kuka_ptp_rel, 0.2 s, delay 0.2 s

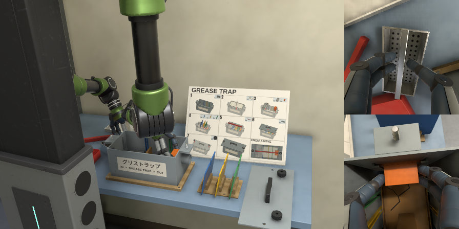R joints -41 -8 83 -50 -64 -137, 394 -126 101, 3 -51 -86, -100 -8 1, 57, tips 0 -37 145, 12 37 147, -12 37 147. L joints 4 16 53 32 -85 53, 524 199 57, 10 6 -99, -41 -91 -10, 18, tips 0 17 145, 12 -18 147, -12 -18 147. Torso joints 831. Base. Camera -701 -666 831, 82 40 -42, 41 -91 -6

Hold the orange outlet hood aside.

R: GRIP(34.9)
R: SET_thumb({thumb_x 0.0, thumb_y 28.8, thumb_z -11.9})
R: SET_index({index_x 0.0, index_y -21.4, index_z -6.9})
R: SET_middle({middle_x 0.0, middle_y -21.8, middle_z -7.4})
L: PTP_REL {A1 0.01, A2 0.05, A3 -0.09, A4 0.00, A5 0.02, A6 -0.02}
L: GRIP(25.4)
